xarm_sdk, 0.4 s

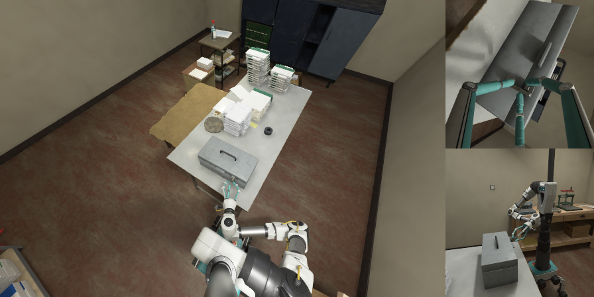R 367 154 135, 82 39 -41, 45 -1 89, 26, tips 0 -20 200, 17 10 200, -17 9 200. Camera 50 30 1141, 45 26 -85, 50 -87 0
arm.set_servo_cartesian([367.0, 154.3, 135.3, 115.0, -10.6, 110.4])
arm.set_gripper_position(127)
arm.move_thumb(0.0, -19.5, 199.8)
arm.move_index(17.1, 9.5, 199.8)
arm.move_middle(-16.9, 9.4, 199.8)

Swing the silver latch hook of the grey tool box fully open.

arm.set_servo_cartesian([393.6, 143.8, 134.2, 114.7, -10.7, 110.8])
arm.set_gripper_position(125)
arm.move_thumb(0.0, -19.7, 199.8)
arm.move_index(17.0, 9.4, 199.8)
arm.move_middle(-16.9, 9.3, 199.8)
